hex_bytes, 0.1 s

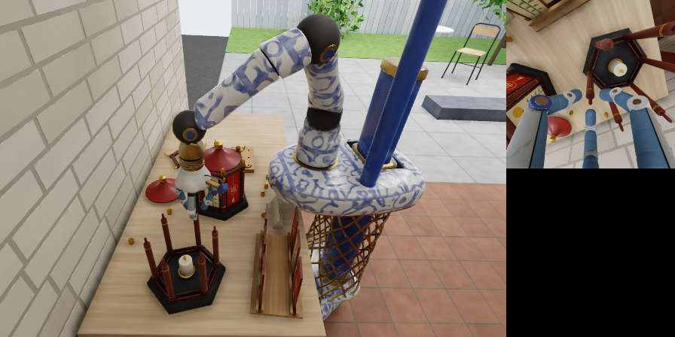R -132 562 560, -2 100 0, -86 -2 -52, 32, tips 0 -23 146, 21 12 147, -21 12 147. Base. Camera 765, 3 60 80, 100 -4 0

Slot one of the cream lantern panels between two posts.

8757EF77A7FA8047CFC6A800800800800800800800800800800800800
